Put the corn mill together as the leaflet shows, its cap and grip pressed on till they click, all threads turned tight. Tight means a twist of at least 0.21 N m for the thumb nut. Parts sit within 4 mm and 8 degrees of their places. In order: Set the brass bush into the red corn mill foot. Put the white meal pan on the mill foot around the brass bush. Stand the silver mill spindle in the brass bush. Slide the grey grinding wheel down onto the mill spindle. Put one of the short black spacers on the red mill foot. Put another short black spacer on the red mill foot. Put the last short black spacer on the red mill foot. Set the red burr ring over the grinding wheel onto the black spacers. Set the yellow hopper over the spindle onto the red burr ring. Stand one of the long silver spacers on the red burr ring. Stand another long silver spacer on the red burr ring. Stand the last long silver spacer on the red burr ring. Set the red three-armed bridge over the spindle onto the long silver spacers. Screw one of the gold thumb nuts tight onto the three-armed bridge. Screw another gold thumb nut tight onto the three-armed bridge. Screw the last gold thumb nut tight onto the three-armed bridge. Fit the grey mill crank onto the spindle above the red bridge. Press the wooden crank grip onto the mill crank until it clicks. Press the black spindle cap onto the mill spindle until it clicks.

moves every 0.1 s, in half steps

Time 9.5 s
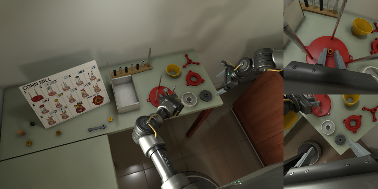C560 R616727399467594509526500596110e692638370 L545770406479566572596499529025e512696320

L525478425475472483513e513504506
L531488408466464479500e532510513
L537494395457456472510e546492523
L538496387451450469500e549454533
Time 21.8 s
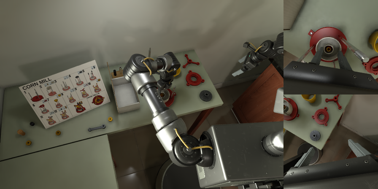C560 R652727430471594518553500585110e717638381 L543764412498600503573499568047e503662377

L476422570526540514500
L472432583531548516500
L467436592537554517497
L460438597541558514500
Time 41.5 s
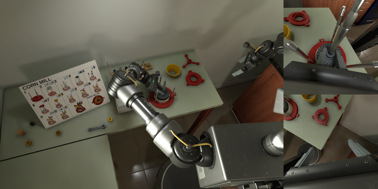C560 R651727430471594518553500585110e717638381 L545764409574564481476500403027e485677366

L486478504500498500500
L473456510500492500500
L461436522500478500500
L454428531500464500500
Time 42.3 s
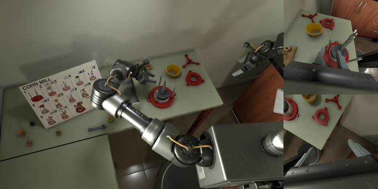C560 R651727430471594518552500585110e717638381 L529744422573565521527499404036e470670349

L437468568502412498500
L442478571502412500500
L445490575502412500500e486508476
L451500576500412500500e500508502
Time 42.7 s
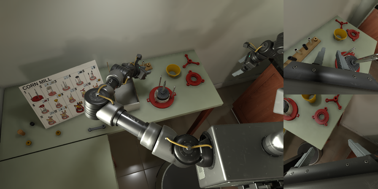C560 R651727430471594518553500585110e717638381 L517740435550564558576500435036e463672339

L455514578500412500500e514512524
L459526577500412500497e527514548
L461544577500412502500
L467560574500416502500
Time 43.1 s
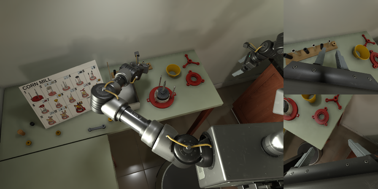C560 R651727430471594518553500585110e717638381 L509746450511565576599499487033e468675347

L473574563500428502500
L481582547500442502500
L485578533500458502500
L491562524500470502500
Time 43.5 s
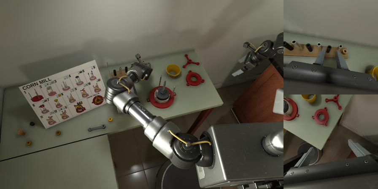C560 R652727430471594518553500585110e717638381 L505760459483564575597499523033e480684360

L496538513
L501516504
hold
L502500498500500500500
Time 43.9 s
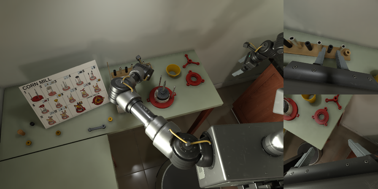C560 R652727430471594518552500585110e717638381 L505763460479564574596500527033e484687363

L500500500
hold
hold
hold
L498510510
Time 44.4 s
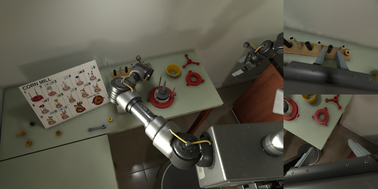C560 R652727430471594518553500585110e717638381 L505763460479564574596500527033e484687363

L493520521
L492524527
L490520530
L494518525
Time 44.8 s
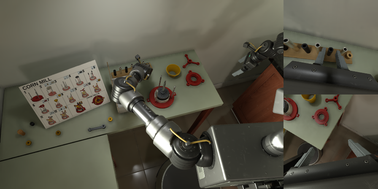C560 R652727430471594518553500585110e717638381 L503767465479564574596500527033e488690366

L494516517
L497508509
hold
hold
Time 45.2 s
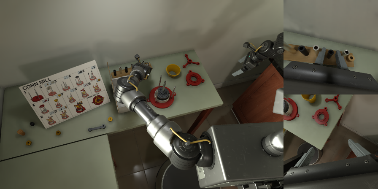C560 R652727430471594518553500585110e717638381 L502769467479564574596500527033e490692367

L500500500500500500475
hold
hold
hold
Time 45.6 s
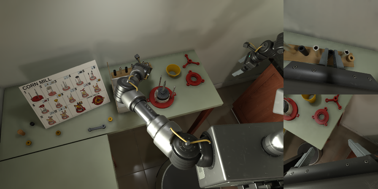C560 R652727430471594518553500585110e717638381 L502769467479564574596500527017e490692367

hold
hold
L500482498
L500462498
L500440500
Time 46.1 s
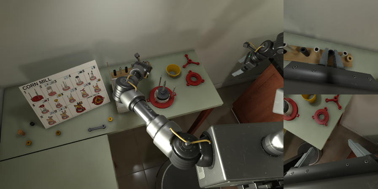C560 R651727430471594518553500585110e717638381 L502766467479564574596500527017e489690367

L506432499
L519426489500506500500e483452492
L537426480500512500500e480450489
L554426472500518500500
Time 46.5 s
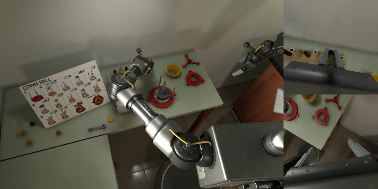C560 R651727430471594518552500585110e717638381 L507751465483564575598500522017e485681365

L565430464498520500500
L577434458500524500500
L586440453500528500500
L593442448500530500500
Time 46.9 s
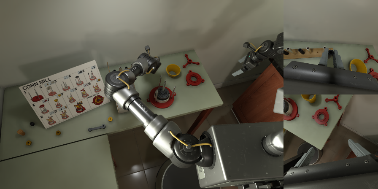C560 R652727430471594518552500585110e717638381 L522739456495564577600500506017e481674362

L593440448500530500500
L595440447498530500500e500460498
L595442447498532500500e502460498
L597442447500532500500e507460505
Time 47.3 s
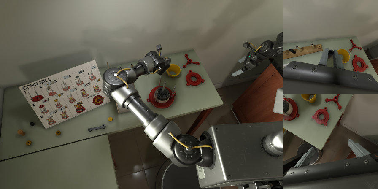C560 R651727430471594518553500585110e717638381 L537729447508564576599500489017e480667361

L599446445500532500500e509462503
L601448442500532498500
L602454440498532498500
L606458440498534500500
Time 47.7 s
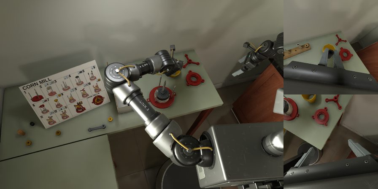C560 R651727430471594518553500585110e717638381 L559718435526564572594500466017e482660362

L608462437500536500500
L610468435500536500500
L611472433500536500500e536474525
L612474435500536500500e545472530
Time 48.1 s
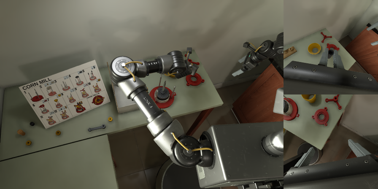C560 R651727430471594518553500585110e717638381 L580712422542564564583500445017e489656367

L611478433500536500500e547474529
L609480433500536498500e553480530
L605480434500536498500
L591478444500530500500
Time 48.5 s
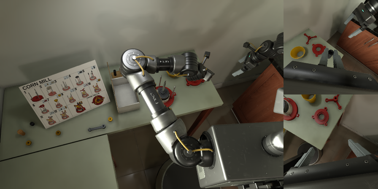C560 R652727430471594518553500585110e717638381 L600708409556564552568500427017e499651372

L570478455500524500500
L552480466500518500500
L537484476500512500500
L520492487500506500500
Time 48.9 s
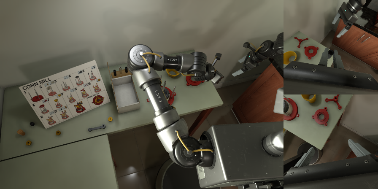C560 R652727430471594518553500585110e717638381 L609704404561564546560500420017e506648375

hold
hold
L500500500
hold
B500500503
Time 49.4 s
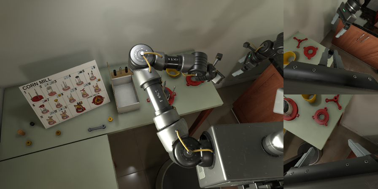C560 R651727430471594518552500585110e717638381 L610704403562564546559500420017e506648376

B500500513
B500500527
R496500501 L496498499 B500500542
R492498499 L492500499 B500500554
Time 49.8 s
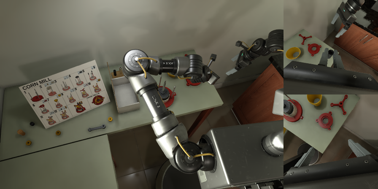C560 R639727433469594515545500589110e710638388 L600704402557564551566500425017e500648369

B500500564
R496498499 L496500499 B500500571
B501500575
R500500500 B501500578
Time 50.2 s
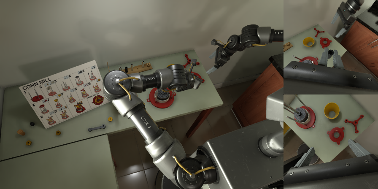C560 R606727435467594509526500597110e687638405 L575704397546564562580500440017e485648344

B501500577
B501500574
B501500567
B501500558
